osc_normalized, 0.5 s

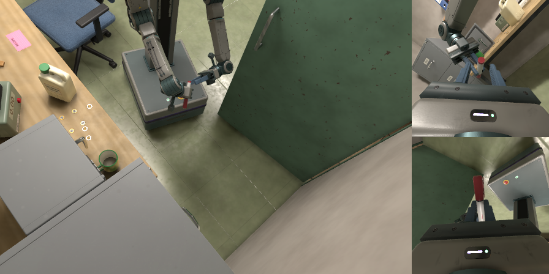R 436 -65 738, -13 49 -86, -59 -74 -33, 16. L 385 -7 752, 25 -96 14, -54 -26 -80, 44. Camera 1104 -472 2057, -30 28 -91, 38 91 16

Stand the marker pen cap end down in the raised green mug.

[-0.003, 0.001, -0.002, 0.000, 0.002, -0.014, 0.81, 0.024, -0.105, 0.015, 0.001, -0.007, -0.003, 0.82]
